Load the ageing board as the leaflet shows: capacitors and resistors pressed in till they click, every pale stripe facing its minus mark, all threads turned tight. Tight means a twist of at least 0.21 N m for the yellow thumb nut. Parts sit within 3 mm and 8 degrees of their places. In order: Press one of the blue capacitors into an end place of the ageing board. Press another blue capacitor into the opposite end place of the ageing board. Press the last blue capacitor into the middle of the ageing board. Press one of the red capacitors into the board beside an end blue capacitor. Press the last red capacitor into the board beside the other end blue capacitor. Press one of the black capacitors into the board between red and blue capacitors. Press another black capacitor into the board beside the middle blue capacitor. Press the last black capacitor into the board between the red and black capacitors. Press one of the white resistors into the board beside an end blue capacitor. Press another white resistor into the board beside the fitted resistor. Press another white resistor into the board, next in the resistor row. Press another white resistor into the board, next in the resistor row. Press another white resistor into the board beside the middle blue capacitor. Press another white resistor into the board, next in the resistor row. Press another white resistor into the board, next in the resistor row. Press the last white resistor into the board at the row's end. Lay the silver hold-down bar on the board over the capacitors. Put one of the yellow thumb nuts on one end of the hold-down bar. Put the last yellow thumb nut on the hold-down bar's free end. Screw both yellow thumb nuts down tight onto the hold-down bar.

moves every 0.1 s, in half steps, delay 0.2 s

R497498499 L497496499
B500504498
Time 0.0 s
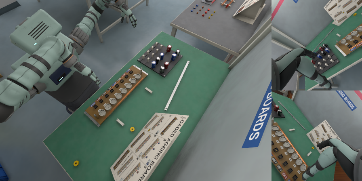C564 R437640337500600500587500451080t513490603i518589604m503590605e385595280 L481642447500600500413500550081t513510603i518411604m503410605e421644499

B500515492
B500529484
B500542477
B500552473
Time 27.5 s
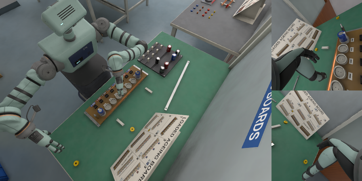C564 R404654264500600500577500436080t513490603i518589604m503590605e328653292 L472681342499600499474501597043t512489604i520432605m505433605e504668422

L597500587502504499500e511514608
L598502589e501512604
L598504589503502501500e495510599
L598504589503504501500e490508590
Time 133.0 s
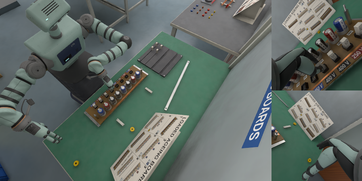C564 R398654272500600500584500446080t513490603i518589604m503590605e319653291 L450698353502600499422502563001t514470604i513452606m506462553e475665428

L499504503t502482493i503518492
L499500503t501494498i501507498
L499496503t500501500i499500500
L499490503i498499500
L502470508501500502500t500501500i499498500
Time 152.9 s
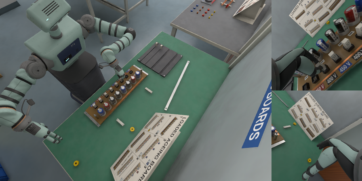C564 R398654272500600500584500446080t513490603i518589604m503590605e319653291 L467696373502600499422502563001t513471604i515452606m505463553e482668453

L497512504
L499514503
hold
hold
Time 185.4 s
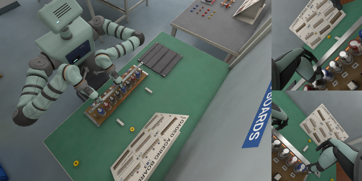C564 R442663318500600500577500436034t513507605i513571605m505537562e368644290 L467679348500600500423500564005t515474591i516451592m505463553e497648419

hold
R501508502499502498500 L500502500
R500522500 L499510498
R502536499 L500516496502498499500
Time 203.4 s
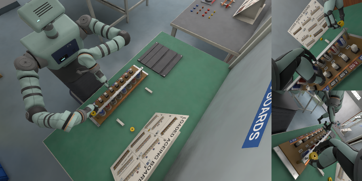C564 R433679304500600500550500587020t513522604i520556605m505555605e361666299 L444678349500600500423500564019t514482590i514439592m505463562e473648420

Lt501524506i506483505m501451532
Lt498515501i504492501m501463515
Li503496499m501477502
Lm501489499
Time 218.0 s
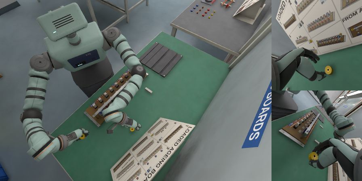C564 R423680272500600500579500561021t512521605i520555606m505555605e355666296 L488698287501600501401501517040t512487604i520435605m505434605e498658359

hold
hold
hold
hold
L501496506
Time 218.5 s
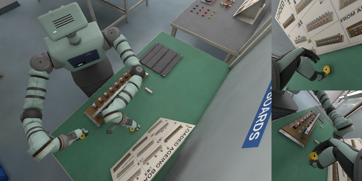C564 R423680272500600500579500561021t512521605i520555606m505555605e355666296 L488698287500600500402500517040t512487604i520435605m505434605e497659359

hold
hold
hold
L498514506
L496532507
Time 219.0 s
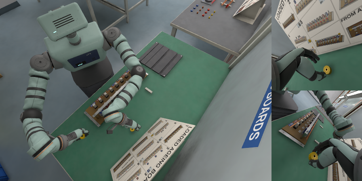C564 R423680272500600500579500561021t512521605i520555606m505555605e355666296 L488698287500600500402500517040t512487604i520435605m505434605e497659359

L497538505
L499534504
L499524504
L501512503
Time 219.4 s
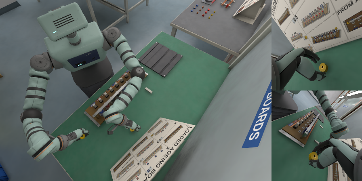C564 R423680272500600500579500561021t512521605i520555606m505555605e355666296 L488706287500600500401500517040t512487604i520435605m505434605e497662359

L501504503
hold
L499496504
hold
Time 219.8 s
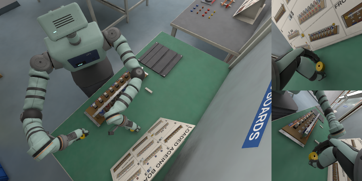C564 R423680272500600500579500561021t512521605i520555606m505555605e355666296 L488709287500600500402500517040t512487604i520435605m505434605e496665360

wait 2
Lt500495500i500505500m500505500
hold
Lt500495500m500505500
Lt500496500i500504500m500505500
Lt500497500i500504500m500505500
Lt500497500i500504500m500505500
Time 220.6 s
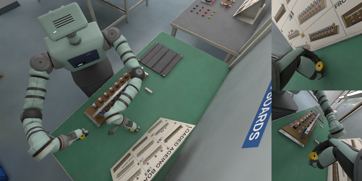C564 R423680272500600500579500561021t512521605i520555606m505555605e355666296 L488709287500600500402500517031t513482604i520439605m505439605e496665360

Lt500497500i500504500m500505500
Lt500499500i500504500m500505500
Ri498493498 Li500501500m500501500
Lt501493498i499502499m500502498
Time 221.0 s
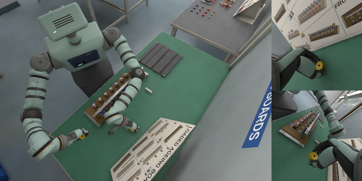C564 R423680272500600500579500561021t512521605i520555606m505555605e355666296 L488709287500600500402500517023t513480604i520443605m505445605e496665360

Lt501487497i499504499m500504498
Lt501486497i499505499m500505498
L499486504i499506498m500506498
L501464506500498500500i499508498m500507498
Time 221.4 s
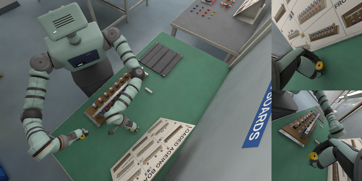C564 R423680272500600500579500561021t512521605i519555606m505555605e355666296 L488709287500600500402500517021t513479604i520444605m505445605e496665360

L508444520500494500500
L520428542500488500500t501487497e537436513
L531426562500480500500e551400527
L537432573502472501500e539358531
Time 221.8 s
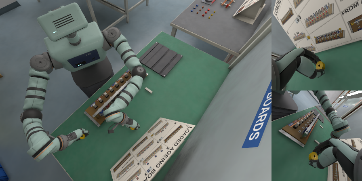C564 R423680272500600500579500561021t512521605i519555606m505555605e355666296 L489701290500600500401500514021t513479604i520444605m506446605e498661360

L542440581503466502500e513324538
L548442590503458502500e489318548
L553442596502458501500e476346554
L553448593502464501500e484388559
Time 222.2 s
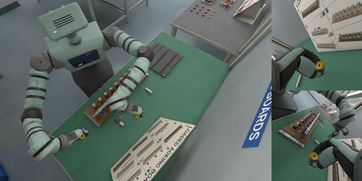C564 R423679272500600500579500561021t512521605i519555606m505555605e355666296 L497688306501600499400501493021t513479604i520444605m506446605e507631368

L547464584502474501500e493428553
L537484563502484501500e500460539
L524498543e504486519
L512500522503496499500
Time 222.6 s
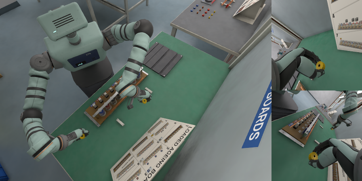C564 R423680272500600500579500561021t512521605i519555606m505555605e355666296 L508679324500600499405500470021t513479604i520444605m506446605e504604381

L502498508
hold
hold
B498500501
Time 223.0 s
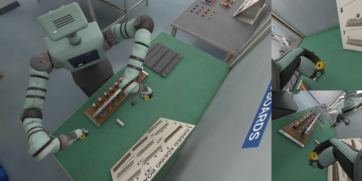C564 R423679272500600500579500561021t512521605i519555606m505555605e355666296 L510680328500600500405500467021t513479604i520444605m506446605e505601385

B490500507
B476500516
B462500524
B451500531
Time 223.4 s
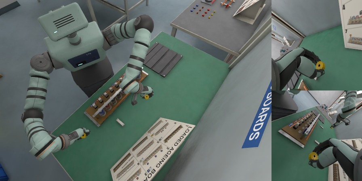C564 R424680275500600500578500562021t512521605i519555606m505555605e355666298 L510680332500600501406500466021t513479604i520444605m506446605e504601388

B445499536
B443499537
Li500506498 B447499534
B454499530
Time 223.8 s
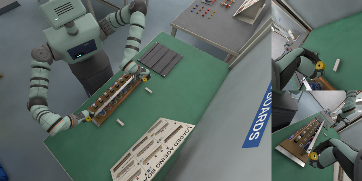C564 R428679299500600499572500569021t512521605i519555606m505555605e356666312 L507679365500600500410500457021t513479604i520444605m506446605e498601416

B466500523
B480500513
hold
hold
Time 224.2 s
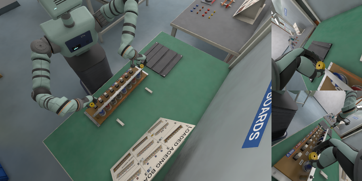C564 R429679318500600500566500575021t512521605i519555606m505555605e358666327 L503679389500600500413500450021t513479604i521444605m506446605e488601442

hold
hold
hold
hold
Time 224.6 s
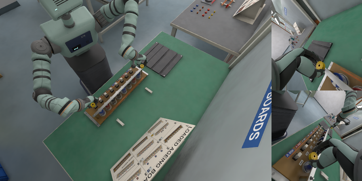C564 R430680317500600500566500575021t512521605i519555606m505555605e358667328 L504680389500600500414500450021t513479604i521444605m506446605e487602444

hold
hold
hold
hold
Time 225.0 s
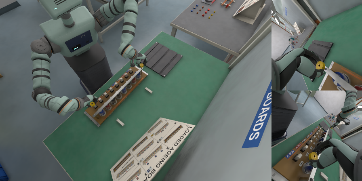C564 R429679318500600500566500575021t512521605i519555606m505555605e357666328 L503680390500600500414500450021t513479604i521444605m506446605e487601444

R500486489500496500500 L497482506
R503480472500490500500 L499472507
R507480453500480500500t500511497i500493498 L499492507
R509486443499474499500t500512497m500496498 L499516504
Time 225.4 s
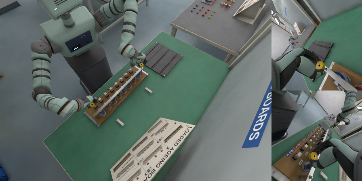C564 R429678316500600500564500577021t512521605i519555606m505555605e358665328 L503677390500600500414500450021t513479604i521444605m506446605e487601445

R507504456497478500500t501514496i500492498m500495498 L500516503
R503518475497486500500
R499512490 L497496503
hold
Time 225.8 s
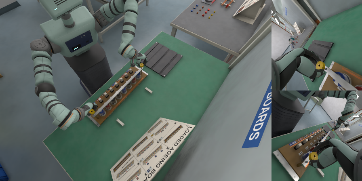C564 R431678305500600501551499586021t512522604i521555606m506555605e369655330 L503680390500600500414500450021t513479604i521444605m506446605e487601445

hold
hold
Lt502487496i499506499m499506497
hold
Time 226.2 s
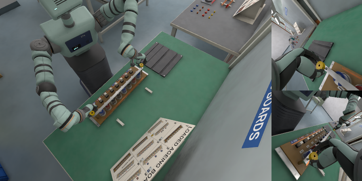C564 R431679304500600500550500587020t512522604i521555606m506555605e371655330 L503679390500600500414500450021t513479604i521444605m506446605e487601445

hold
R497496506
hold
Rt503514496i498492497
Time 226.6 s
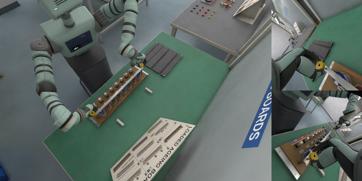C564 R431680304500600500550500587020t512522604i521555606m506555605e371655330 L503680390500600500414500450021t513478604i521444605m505446605e487601445

hold
hold
R497506503 L497506503
R496514501499498501500 L497514503e499506487
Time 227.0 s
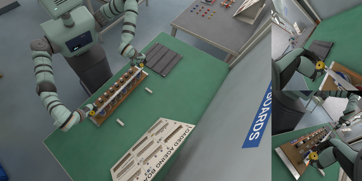C564 R431680304500600500550500587020t512522604i521555605m506555605e371655330 L503679390500600500414500450021t514478604i521444605m505446605e487601445

R496512501 L497512503e499506487
R497506503500500500500 L497506503e500506492
R499502504 L499502501e503508494
Le500504494
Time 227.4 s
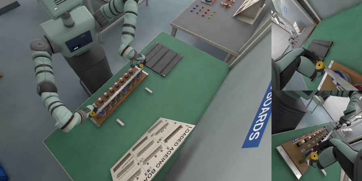C564 R431682304500600500549500587020t513522604i521555605m506555605e371656331 L503682390500600500414500450021t514478604i521444605m505446605e487601444

hold
hold
L497498503
R497502503 L499502501
R497506503 L500506503
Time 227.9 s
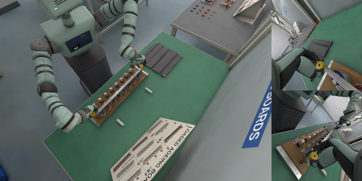C564 R431683304500600500550500587020t513522604i521555605m506555605e371657331 L503683390500600500414500450021t514478604i521444605m505446605e487601443

R499508504 L500508503
R497508506 L499508501
R496508504 L499508501
R496504501 L499504501e497504492
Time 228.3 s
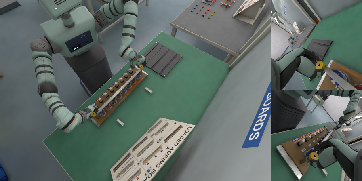C564 R431684304500600500550500587020t513522604i521555605m506555605e371658331 L503684390500600500414500450021t514478604i521444605m505446605e487602443

hold
hold
Lt500487497i498507498m500506498
R496496504500504500500 L499496501500504500500
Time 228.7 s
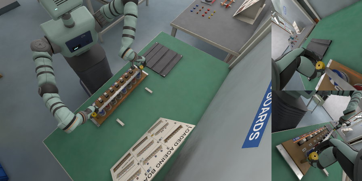C564 R431686304500600500550500587020t512522604i521555605m506555605e371659331 L503686391500600500414500450021t513478604i521444605m505446605e487602442

R496498504500540500500t503515497i498491498m499493498 L500498500500540500500
R496498504500584500500 L500498500499586501500
R494498503500608500500e412564491 L500498500499608501500t502486496
R497498503499616499500 L500498500500614500500
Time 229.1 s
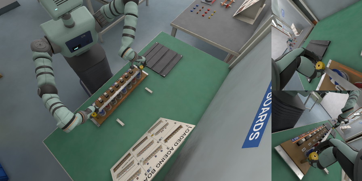C564 R431686304500600500560500580021t512522604i520555605m505555605e367662330 L503686390500600500408500461021t512478604i520444605m505446605e488602445

R497498503499616499500t505515496 L499498501499614499500
R496498501500614497500e448518501 L499498501497614500500
R496500501500612497500 L499498501499612501500
R497498503500608497500 L499498501499608501500
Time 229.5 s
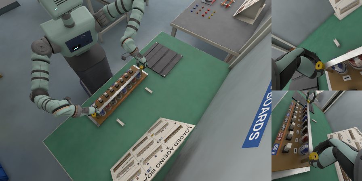C564 R431686304498600499600502508020t511522605i520555605m504556605e349672328 L503686390500600501410500543021t512478604i520444605m505446605e501611467

R497498503500600497500 L497498503499600501500
R497498503499594499500 L499498501499594501500
R497498503500592500500 L499498501499590501500e513538504
R497498503500598500500t502513496i498489497m501493497 L499498501499596501500
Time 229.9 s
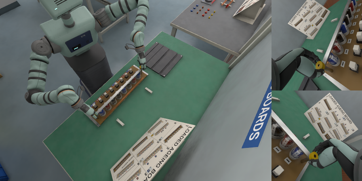C564 R431686304500600500575500434020t513523605i520556606m504556605e345670327 L503686390500600501469499595021t513478604i520444605m505445605e504620483

R499498504500606500500 L499498501499606501500
R500498506499610501500e576420503 L497498503500612503500t499488497i499509498m500507498
R500498506499608501500e576378509 L497496503500608503500
R497496503497574500500 L496496501499572501500
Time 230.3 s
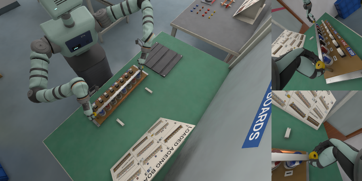C564 R431686304500600501510501401020t514523605i520556606m505555605e356662327 L503686390501600500541499591021t514477604i520443605m505445605e507627482

R496494501e523466509 L497498503499526501500e504520473
R497494503500506500500
R497496503t501514496
hold
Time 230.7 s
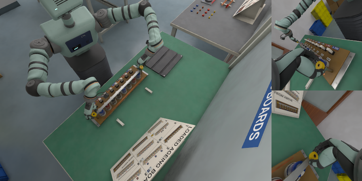C564 R431686304500600499459499409020t513522604i520556606m506555605e365644328 L503686390500600499582501557021t513477604i520443606m505445606e509633473

Rt500512497i499492497m499495498 Lt501490498i499507498m500506498
R497494503500498500500t500504499i500497499m500498499 L497496503t500496499i500503499m500503499
R497494503500496500500t500499500i500501500m500501500e503498500 L497494503501496499500t500501500i500499500m500499500
R497494503500492500500t500499500i500501500e499496499 L499494504501490499500t500501500i500499500
R497494503500482500500t500498500i499502500m500502500e490506496 L499494504500480500500t500502500i500498500m500498500
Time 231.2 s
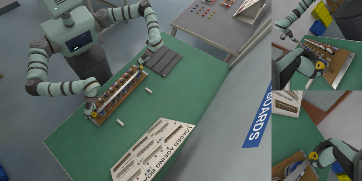C564 R431686304500600500459500409021t513522604i520556605m505555605e366643328 L503686390500600499582501557021t512478604i520443605m505445606e509633473

R499496504500446500500t500498500i500502500m500502500 L499496501500446500500t500502500i500498500m500498500
R499496504503410500500t500495500i500505500m500505500 L499498501500410500500t500504500i500496500m500495500
R496496501501396499500t500497500m500505500e426570488 L497496503500396500500m500495499e487466547
R497498500499396499500m500504500 L496494501500396500500m500497499
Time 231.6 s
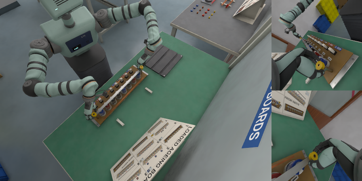C564 R431686304499600500479500402026t513519604i520559606m505558605e361645327 L503686390500600500568500573026t512480604i520440606m505441606e508632477

R496498499499400499500m500501500 L496494499499398501500i500500499
R497500500501402499500i500499500 L496496499497400500500t501501500i500501500
R500500500501400499500 L496496499497400500500
R497498500501396499500 L497496500499394499500
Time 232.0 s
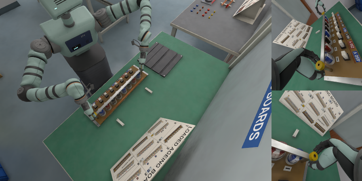C564 R431685305499600500553500415033t513517604i520563606m505563605e345657325 L503686391500600501497499600033t512483604i520437605m505437605e506625485

R497498500501390499500 L499496499499388499500e495468424
R500498500503388500500e538526504 L499494499499386499500
R500498500503388500500 L499496499500386497500
R499498501501388499500 L499498499501388499500
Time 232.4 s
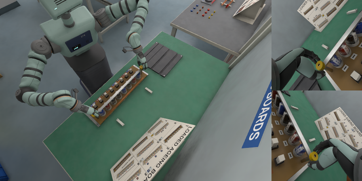C564 R431686304499600499598501479033t513516604i520562606m505562605e340662326 L503686390499600500427499568033t513483604i520438606m505437605e505619476

R500496503500388500500 L497496500501388499500e451454388
R500496506500388500500 L497496503501388499500e434450388
R500494506500410500500 L497494503501408496500e423446402
R499494504499454501500 L499490501501452496500
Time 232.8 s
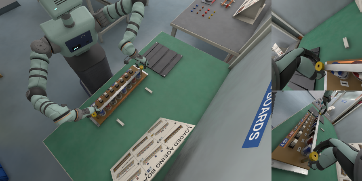C564 R431686304500600500581500559033t513516604i520562606m505562605e356662327 L503686390498600500400498490033t513483604i520438606m505437605e498610454

R497494506
hold
hold
Rt500505500i500494500m500495500 Lt500496500i500506499m500505500
